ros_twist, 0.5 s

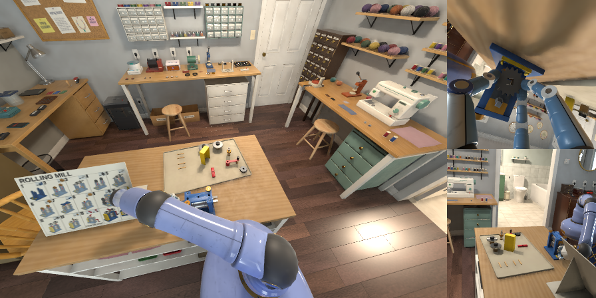R 383 306 53, 1 -83 -56, 100 -1 3, 23, tips 0 -48 146, 6 2 147, -3 3 145. Base. Camera 20 138 784, 69 -12 -72, -17 -98 0

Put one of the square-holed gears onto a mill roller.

twist: {linear: {x: -0.004, y: -0.003, z: 0.016}, angular: {x: 0.01, y: -0.61, z: 0.00}}
gripper: {position: 0.033}
thumb: {thumb_x: 0.000, thumb_y: 0.000, thumb_z: 0.000}
index: {index_x: 0.000, index_y: 0.000, index_z: 0.000}
middle: {middle_x: 0.000, middle_y: 0.000, middle_z: 0.000}
cmd_vel: {linear: {x: 0.000, y: 0.000}, angular: {z: 0.000}}
